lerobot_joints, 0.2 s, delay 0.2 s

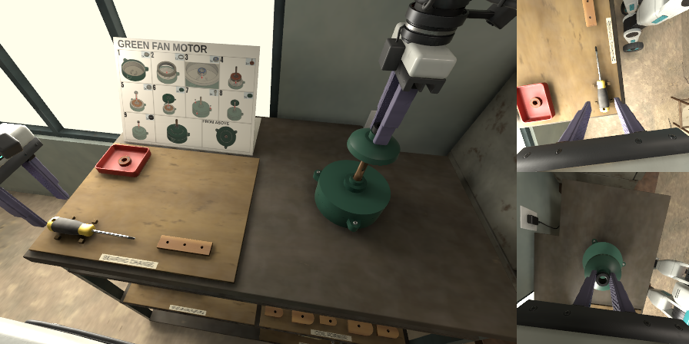R joints 106 22 -98 69 -75 94 134, 552 -134 235, 0 0 -100, -100 -5 0, 31. L joints -24 74 31 111 -101 100 -74, 328 496 107, 0 0 -100, -100 -5 0, 56. Torso joints 368. Base. Head 12 49. Camera 146 16 534, 64 14 -75, 21 -98 0
{"right_j1.pos": 106.3, "right_j2.pos": 21.9, "right_j3.pos": -98.4, "right_j4.pos": 69.4, "right_j5.pos": -75.1, "right_j6.pos": 93.5, "right_j7.pos": 134.0, "right_grip.pos": 24, "left_j1.pos": -24.3, "left_j2.pos": 74.2, "left_j3.pos": 30.6, "left_j4.pos": 111.1, "left_j5.pos": -101.5, "left_j6.pos": 100.2, "left_j7.pos": -74.1, "left_grip.pos": 44, "t1.pos": 367.5, "forward.pos": 0.0, "left.pos": 0.0, "turn_left.pos": 0.0, "pan.pos": 12.0, "tilt.pos": 48.8}

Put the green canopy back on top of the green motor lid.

{"right_j1.pos": 103.1, "right_j2.pos": 22.7, "right_j3.pos": -99.6, "right_j4.pos": 71.6, "right_j5.pos": -77.1, "right_j6.pos": 90.0, "right_j7.pos": 134.9, "right_grip.pos": 16, "left_j1.pos": -24.3, "left_j2.pos": 74.1, "left_j3.pos": 30.6, "left_j4.pos": 111.1, "left_j5.pos": -101.5, "left_j6.pos": 100.2, "left_j7.pos": -74.2, "left_grip.pos": 44, "t1.pos": 367.5, "forward.pos": 0.0, "left.pos": -0.1, "turn_left.pos": 0.0, "pan.pos": 12.0, "tilt.pos": 48.8}
